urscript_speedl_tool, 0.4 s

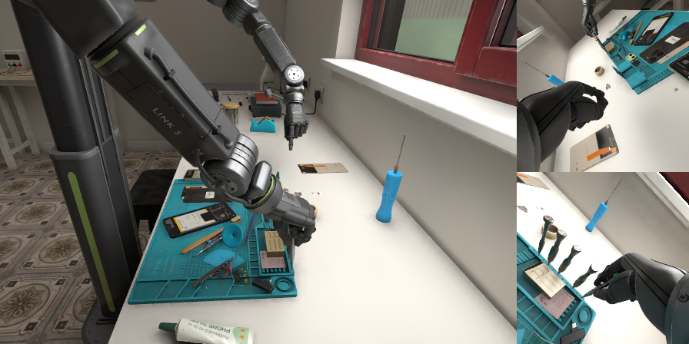R 67 341 409, 6 100 6, 97 -7 23, 3, tips 12 32 105, 20 47 106, 5 48 105, -8 34 53, -18 33 48. L 107 330 869, -6 100 0, -19 -1 98, 0, tips 28 -65 79, 24 -89 104, 5 -33 54, -8 -32 49, -18 -31 46. Base. Camera 1180, 1 45 89, 100 -2 0

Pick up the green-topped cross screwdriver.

speedl(in_tool([-0.002, 0.001, -0.017, 0.00, 0.00, 0.00]), a=5) # right
rq_move(255) # right
set_thumb([0.000, 0.000, 0.000]) # right
set_index([0.000, 0.000, 0.000]) # right
set_middle([0.000, 0.000, 0.000]) # right
set_ring([0.000, 0.002, -0.002]) # right
set_little([0.000, 0.003, -0.002]) # right
speedl(in_tool([0.000, 0.000, 0.000, 0.00, 0.00, 0.00]), a=5) # left
rq_move(255) # left
set_thumb([0.000, 0.000, 0.000]) # left
set_index([0.000, 0.000, 0.000]) # left
set_middle([0.000, 0.000, 0.000]) # left
set_ring([0.000, 0.000, 0.000]) # left
set_little([0.000, 0.000, 0.000]) # left
set_base([0.000, 0.000, 0.000])
